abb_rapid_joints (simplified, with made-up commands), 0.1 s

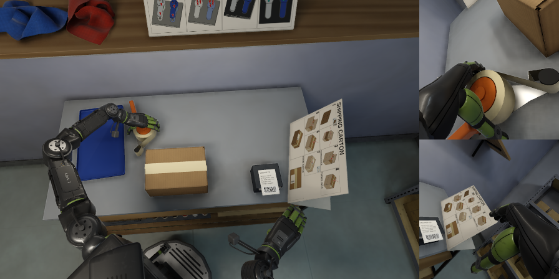R joints 83 63 -60 139 41 -86 69, 468 -212 331, 50 -1 -87, 87 0 50, 96, tips 15 -13 123, 21 105 124, 4 106 125, -13 107 122, -28 103 103. L joints 82 76 -109 63 142 -49 -79, 466 528 34, 3 0 -100, -75 66 -2, 96, tips 15 26 115, 21 -120 115, 4 -121 116, -12 -121 113, -27 -114 95. Torso joints 458. Base. Camera 197 -126 1237, 34 28 -90, 66 -75 1
T_ROB_R: MoveAbsJ [82.7,62.8,-60.5,138.9,41.0,-86.3,68.6], v10, fine, tool0;
T_ROB_R: g_MoveTo 96.0;
T_ROB_R: Set_thumb [15.5,-12.7,122.9];
T_ROB_R: Set_index [20.9,105.3,124.3];
T_ROB_R: Set_middle [4.1,106.2,125.5];
T_ROB_R: Set_ring [-12.5,106.9,122.0];
T_ROB_R: Set_little [-27.8,102.7,103.2];
T_ROB_L: MoveAbsJ [82.0,75.6,-108.8,63.2,142.5,-49.1,-79.3], v10, fine, tool0;
T_ROB_L: g_MoveTo 96.0;
T_ROB_L: Set_thumb [15.4,26.4,114.8];
T_ROB_L: Set_index [21.0,-120.3,115.3];
T_ROB_L: Set_middle [3.9,-120.6,116.2];
T_ROB_L: Set_ring [-12.1,-121.1,113.0];
T_ROB_L: Set_little [-27.3,-113.8,95.2];
Set_torso [458.1];
Set_base [0.0,0.0,0.0];

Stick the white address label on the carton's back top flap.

T_ROB_R: Set_thumb [15.4,-12.7,123.2];
T_ROB_R: Set_index [20.9,105.4,124.3];
T_ROB_R: Set_ring [-12.4,106.2,122.0];
T_ROB_R: Set_little [-28.2,104.2,102.2];
T_ROB_L: MoveAbsJ [82.1,75.5,-108.7,63.2,142.3,-49.1,-79.1], v10, fine, tool0;
T_ROB_L: Set_thumb [15.0,27.4,114.6];
T_ROB_L: Set_index [21.1,-121.0,114.9];
T_ROB_L: Set_middle [3.9,-120.9,116.5];
T_ROB_L: Set_ring [-12.5,-121.4,112.5];
T_ROB_L: Set_little [-28.3,-117.8,92.2];
Set_base [-0.1,0.1,0.0];
